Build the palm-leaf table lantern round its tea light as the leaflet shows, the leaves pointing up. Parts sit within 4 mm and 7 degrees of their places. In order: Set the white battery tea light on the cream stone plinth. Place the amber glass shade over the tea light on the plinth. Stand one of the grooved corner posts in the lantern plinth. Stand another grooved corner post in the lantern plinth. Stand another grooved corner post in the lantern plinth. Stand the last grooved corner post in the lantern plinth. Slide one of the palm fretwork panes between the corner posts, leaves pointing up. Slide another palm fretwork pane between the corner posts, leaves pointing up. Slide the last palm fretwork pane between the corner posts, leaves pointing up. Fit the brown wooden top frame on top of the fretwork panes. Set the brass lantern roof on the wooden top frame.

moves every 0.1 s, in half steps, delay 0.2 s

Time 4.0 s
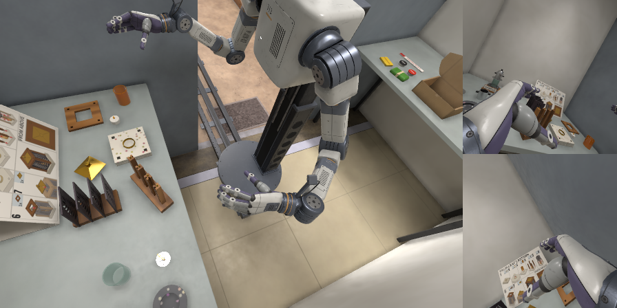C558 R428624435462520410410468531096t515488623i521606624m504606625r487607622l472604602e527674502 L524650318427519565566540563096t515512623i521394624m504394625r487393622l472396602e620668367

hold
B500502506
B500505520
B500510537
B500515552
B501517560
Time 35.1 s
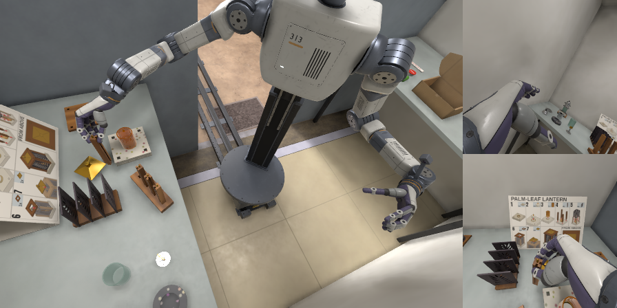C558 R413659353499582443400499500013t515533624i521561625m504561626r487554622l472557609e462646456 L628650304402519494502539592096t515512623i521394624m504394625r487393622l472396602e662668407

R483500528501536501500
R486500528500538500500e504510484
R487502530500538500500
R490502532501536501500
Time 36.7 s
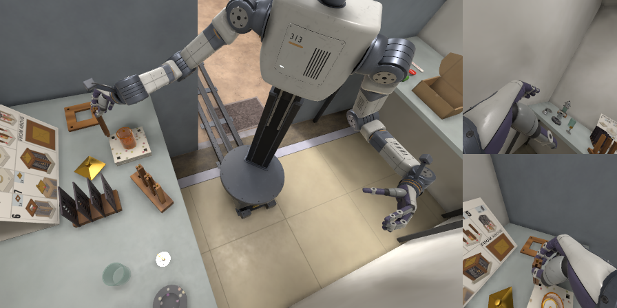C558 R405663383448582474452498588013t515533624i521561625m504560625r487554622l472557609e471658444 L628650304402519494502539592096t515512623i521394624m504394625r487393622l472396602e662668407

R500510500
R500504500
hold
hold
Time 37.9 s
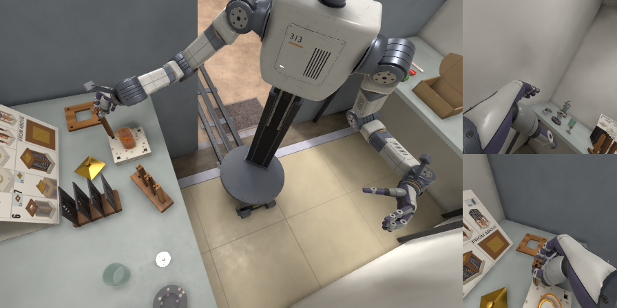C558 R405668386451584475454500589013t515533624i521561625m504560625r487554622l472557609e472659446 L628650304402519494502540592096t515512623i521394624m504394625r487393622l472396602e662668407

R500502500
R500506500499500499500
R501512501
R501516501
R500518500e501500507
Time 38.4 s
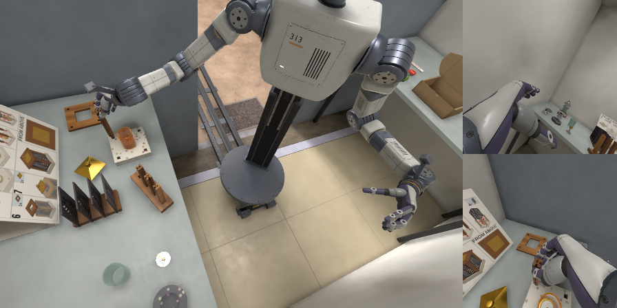C558 R405669386452584474453500588013t515533624i521561625m504560625r487554622l472557609e473659446 L628650304402519494502539592096t515512623i521394624m504394625r487393622l472396602e662668407

R500518500
R500514500
R500512500
hold
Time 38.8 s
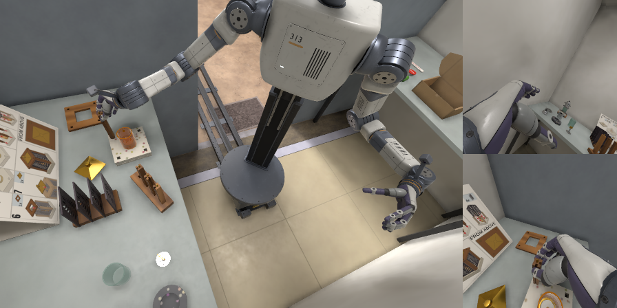C558 R405673387452584474453500589013t515533624i521561625m504560625r487554622l472557609e473659447 L628650304402519494502539592096t515512623i521394624m504394625r487393622l472396602e662668407

R500504500
hold
hold
Rt501512496i500493498m500494497
R500500500t500504499i500498499m500498499
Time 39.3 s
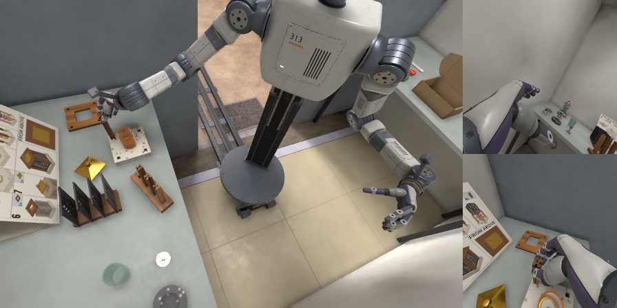C558 R405674386451584474453500588013t516533624i521561625m504560625r487554622l472557609e474660447 L628650304402519494502540592096t515512623i521394624m504394625r487393622l472396602e662668407

Rt500499500i500501500m500501500r500501500l500501500
Rt500497500i500503500m500503500r500504500l500504500
Rt500495500i500505500m500505500r500506500l500506500
Rt499494500i500506500m500506500r500511500l499512500
Rt499496500i500503500l500508500
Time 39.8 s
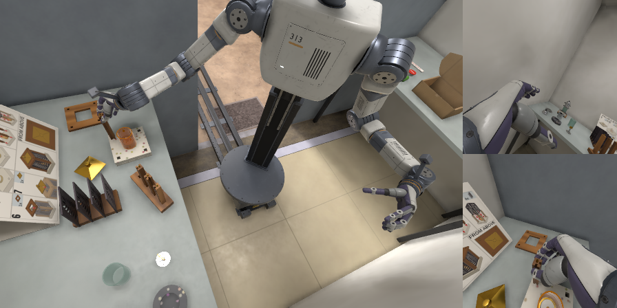C558 R405674387452584474453500588017t516531625i521562625m504562625r487555622l472558609e474660447 L628650304402519494502539592096t515512623i521394624m504394625r487393622l472396602e662668407

R500496500m500502500r500507500l500506500
R504482501
R510466504r500502500
R516450504500496500500t500501500
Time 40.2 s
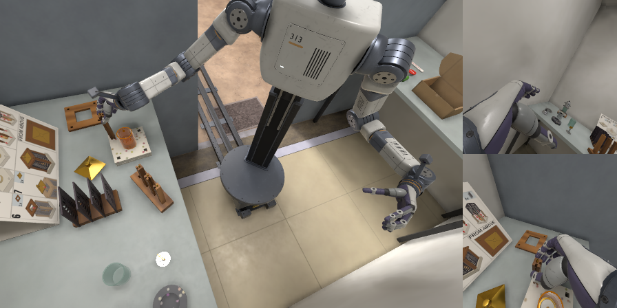C558 R405674387452584474453500588027t515526624i521567625m504568625r487566622l472568609e474660447 L628650304402519494502540592096t515512623i521394624m504394625r487393622l472396602e662668407

R520442503500492500500t500501500i500501500r500501500l500501500
R526450492497480500500t500501500e489488517
R528464480497468500500t500499500
R529478475496464501500t500499500
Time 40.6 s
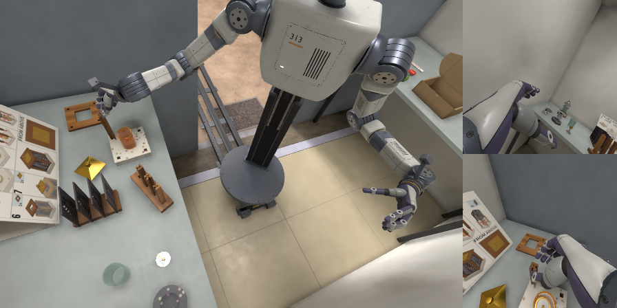C558 R408664387452584473451500587026t515526624i521567625m504567625r487568622l472570609e472658448 L628650304402519494502540592096t515512623i521394624m504394625r487393622l472396602e662668407

R527488471496462501500
R526494469496460501500
R523496469494460500500e504492533
R523498469496462499500
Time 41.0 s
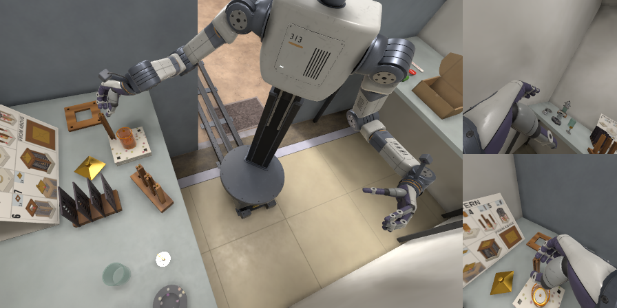C558 R415659382460582460431502572027t515526624i521568625m504567625r487568622l472570609e472657453 L628650304402519494502540592096t515512623i521394624m504394625r487393622l472396602e662668407

R521500471497462500500
R523502469496462501500
R523504469494460500500
R522504468494460500500e501488527
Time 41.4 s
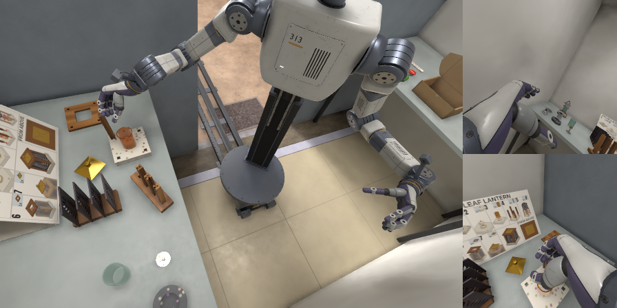C558 R420658374474581448413504549027t515525624i521568625m504567625r487568622l472570609e473656459 L628650304402519494502540592096t515512623i521394624m504394625r487393622l472396602e662668407

R522504468496462501500e497484525
R522504468496462501500
R520504466494462500500
R520504466494462500500
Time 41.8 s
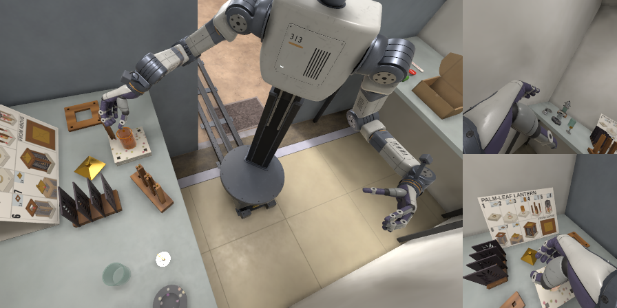C558 R426659367490579440403504522027t515525624i521568625m504567625r487568622l472570609e474653465 L628650304402519494502540592096t515512623i521394624m504394625r487393622l472396602e662668407

R520504466496462501500
R522506468497460500500
R522506468496462499500
R520504466494462500500e473470507
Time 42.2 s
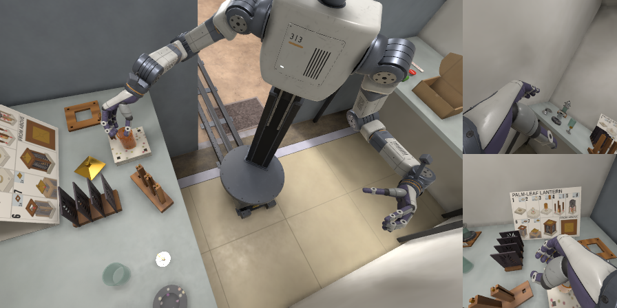C558 R431660359507577437400504493027t515525624i521568625m504567625r487568622l472570609e472650468 L628650304402519494502539592096t515512623i521394624m504394625r487393622l472396602e662668407

R520504466496462501500
R522504465496462501500
R520504463494462500500
R520504463496460499500
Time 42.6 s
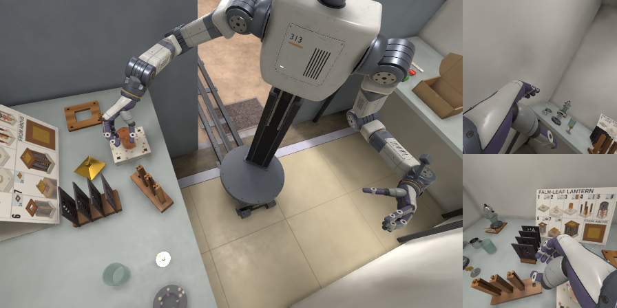C558 R435661353523576439405503468027t515525624i521568625m504567625r487568622l472570609e467644469 L628650304402519494502540592096t515512623i521394624m504394625r487393622l472396602e662669407

R522504465497462500500
R519504470496466501500
R514504475496472501500
R510502482497482500500
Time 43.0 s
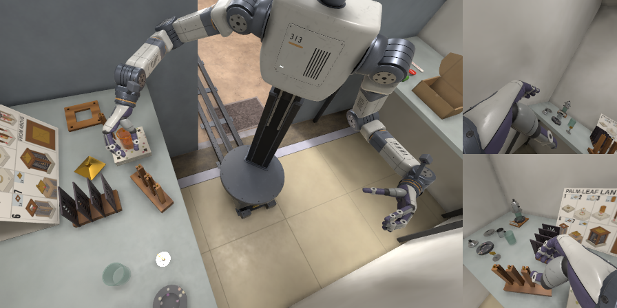C558 R441662345542574447420502440027t515525624i521568625m504567625r487568622l472570609e459637466 L628650304402519494502540592096t515512623i521394624m504394625r487393622l472396602e662668407

R507500490500490500500
R504500496500496500500
R501500499
hold
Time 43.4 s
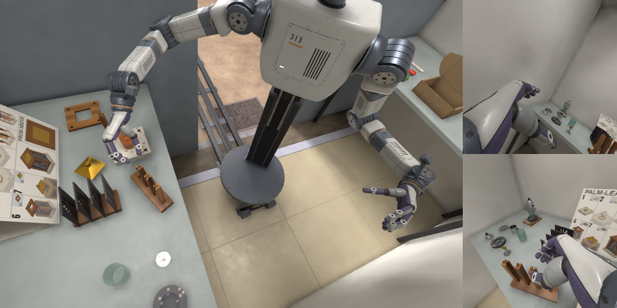C558 R444662341549573453430500428027t515525624i521568625m504567625r487568622l472570609e456635462 L628650304402519494502539592096t515512623i521394624m504394625r487393622l472396602e662668407

hold
hold
Re514524494
Re531552486
Re538564479
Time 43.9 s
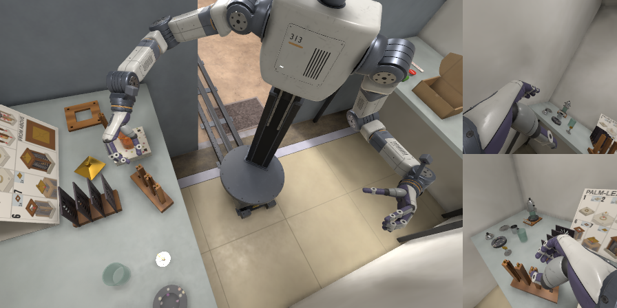C558 R444662340549573453431500428027t515525624i521568625m504567625r487568622l472570609e456635462 L628650304402519494502540592096t515512623i521394624m504394625r487393622l472396602e662668407

Re541562474
Re541558471
Re543554466
Re529538475
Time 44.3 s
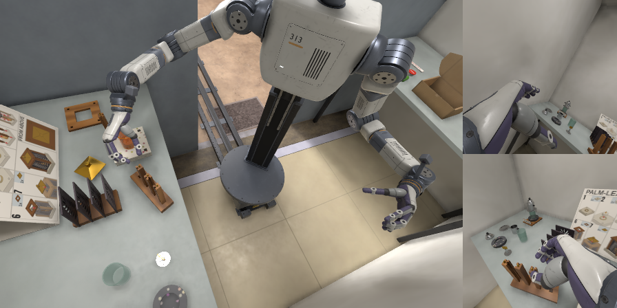C558 R444662340549573453430500428027t515525624i521568625m504567625r487568622l472570609e463647458 L628650304402519494502539592096t515512623i521394624m504394625r487393622l472396602e662668407

hold
hold
hold
hold
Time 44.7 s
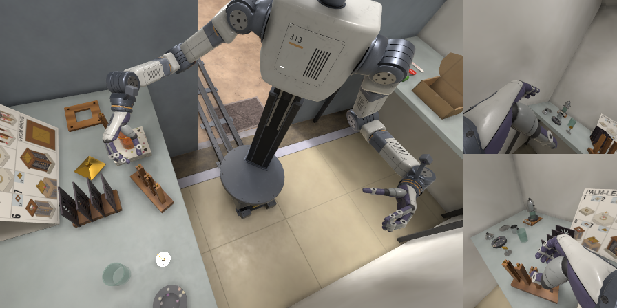C558 R444662340549573453430500428027t515525624i521568625m504567625r487568622l472570609e469655453 L628650304402519494502539592096t515512623i521394624m504394625r487393622l472396602e662669407

R503514497500498500500
R507528493
R511540489
R513544487
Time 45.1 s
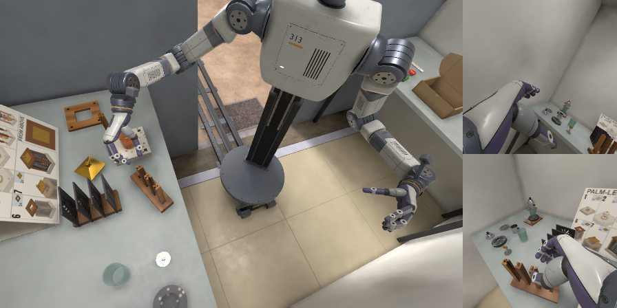C558 R444664340549573453431500427027t515525624i521568625m504567625r487568622l472570609e469655453 L628650304402519494502540592096t515512623i521394624m504394625r487393622l472396602e662669407

R511540489
R507530493t500505500i500496500m500495500r500495500l500495500
R506522494
R504514496t500505500i500496500m500495500r500494500l501494500
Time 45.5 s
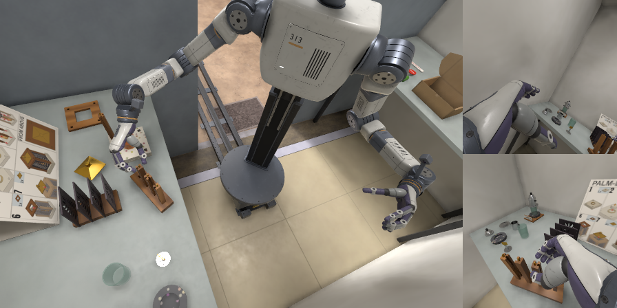C558 R446672338549573453431500427027t515525624i521568625m504567625r487568622l472570609e472658451 L628650304402519494502539592096t515512623i521394624m504394625r487393622l472396602e662669407

R501506499t500505500i500496500m500495500r500494500l501494500
R500502500t500505500i500496500m500495500r500494500l500494500
Rt500500499i500496500m500499500r500494500l500494500
Rt500504499i499499500m500498499l500497500
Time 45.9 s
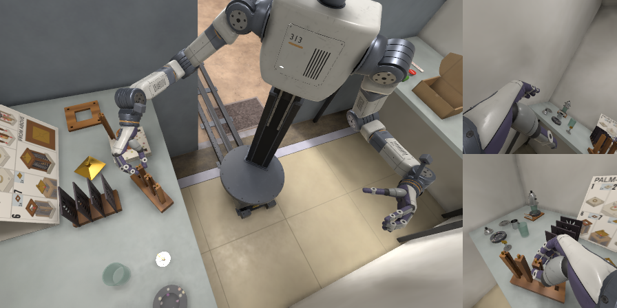C558 R447675337549573453431500428016t515531625i521563625m504561626r487561622l473562609e474659451 L628650304402519494502539592096t515512623i521394624m504394625r487393622l472396602e662669407

Rt501511497i499497499m500497499
Rt501518495i499494498m500495498
Rt501518494i500492497
R500494500t501517494i500490497m500493497r500499500l500499500
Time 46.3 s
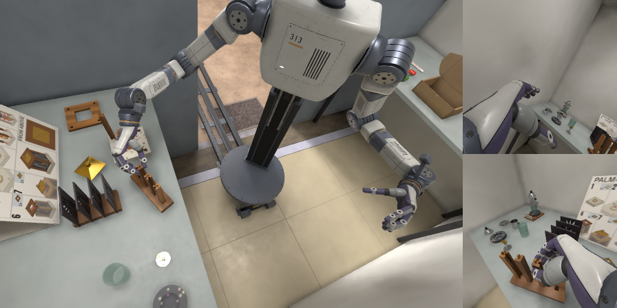C558 R447675337549573453431500428014t515532624i521562626m504561626r487556622l472558609e474659451 L628650304402519494502539592096t515512623i521394624m504394625r487393622l472396602e662669407

R500486500
R500480500m501492497
R500478500
R497476506500502500500
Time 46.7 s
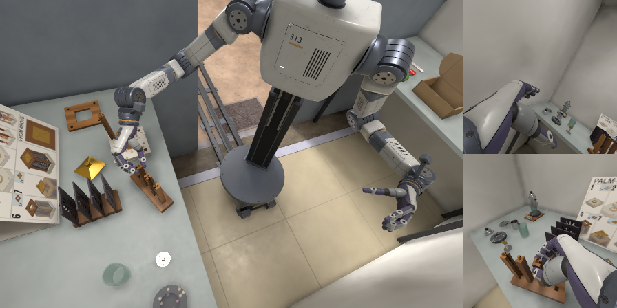C558 R447673337549573453431500428013t515534624i521562625m503561626r487555622l472557609e473659451 L628650304402519494502539592096t515512623i521394624m504394625r487393622l472396602e662669407

R496474516500506500500
R493476541500512500500
R488480568499518501500
R482482590499524501500e546504575
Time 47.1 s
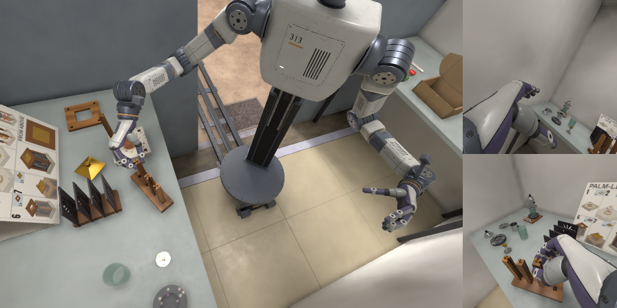C558 R447668339548573452429500430013t515534624i521562626m504561626r487555622l472557609e472657452 L628650304402519494502539592096t515512623i521394624m504394625r487393622l472396602e662669407

R481486603499528501500
R481492600499530501500
R481496592499528501500
R484500575500522500500
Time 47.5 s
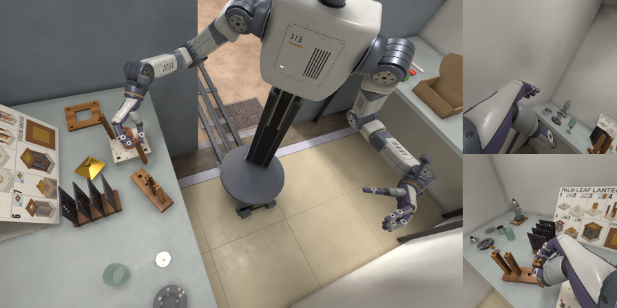C558 R443665356539573444419499442013t515534624i521562626m504561626r487555622l472557609e481658467 L628650304402519494502540592096t515512623i521394624m504394625r487393622l472396602e662668407

R488504556500516500500
R493512535500510500500
R497516517
R499516504
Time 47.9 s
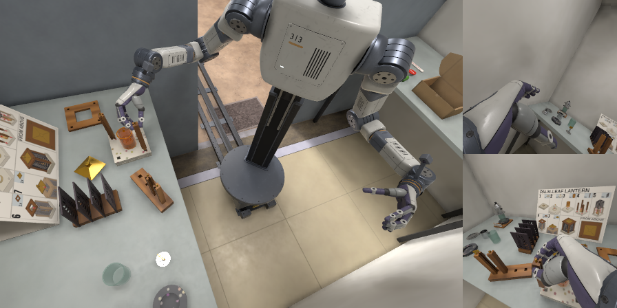C558 R440665372528573438410498457013t515534624i521562626m504561626r487555622l472557609e493658477 L628650304402519494502540592096t515512623i521394624m504394625r487393622l472396602e662668407

R499510499
hold
R500502500
hold
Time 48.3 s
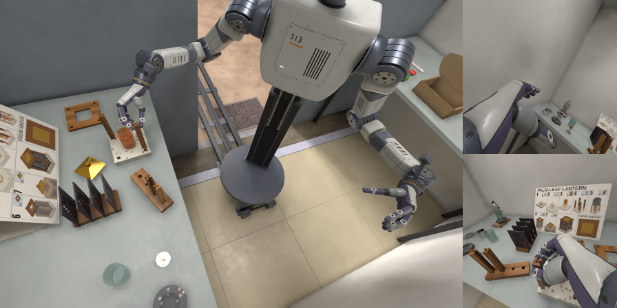C558 R439668374527573437409498458013t515534624i521562626m504561626r487555622l472557609e496659479 L628650304402519494502539592096t515512623i521394624m504394625r487393622l472396602e662668407

hold
R501504499501498501500
R501510499501494501500
R501516499t502515495m500491496
R500518500
R500518500
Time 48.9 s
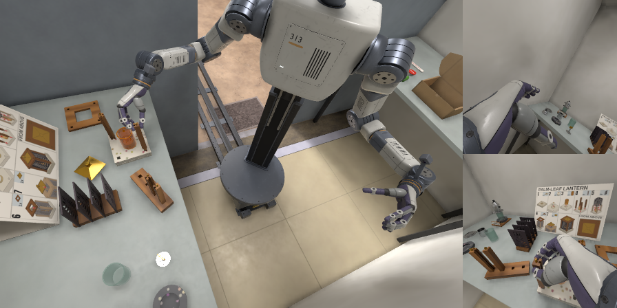C558 R439668374527573438410497457013t515534624i521562626m504561626r487555622l472557609e495658479 L628650304402519494502539592096t515512623i521394624m504394625r487393622l472396602e662668407

R501520501501500501500
R501524501
R499518499
R499512499t498516495m500493497
